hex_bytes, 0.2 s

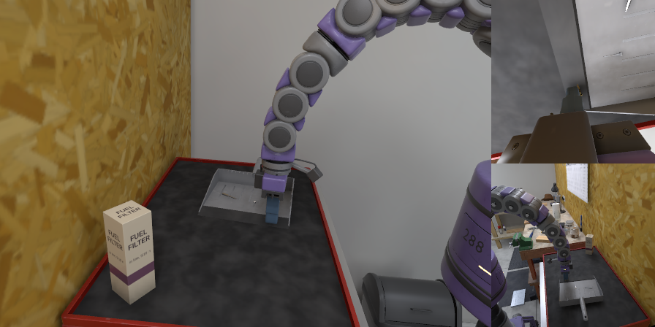R 89 410 668, 1 100 -1, 20 0 98, 0. Camera 427, 2 38 92, 100 -6 0

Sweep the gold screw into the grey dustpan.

7FE8907E3800800800FFF
